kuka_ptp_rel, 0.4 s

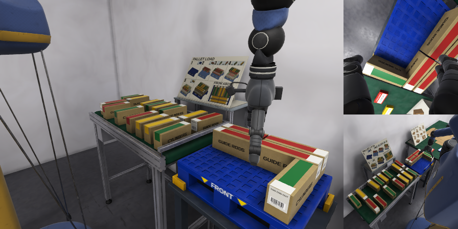R joints 90 118 -121 100 -54 -4 69, 201 -891 141, 9 0 -100, 100 1 9, 152, tips 0 -106 168, 15 104 170, -15 104 170. Torso joints 916. Base. Camera -343 -879 372, 87 39 -30, 41 -91 -2

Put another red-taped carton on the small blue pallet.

PTP_REL {A1 -2.19, A2 -5.02, A3 -0.66, A4 10.04, A5 -0.05, A6 -4.60, A7 -15.98}
SET_torso({t1 3.5})
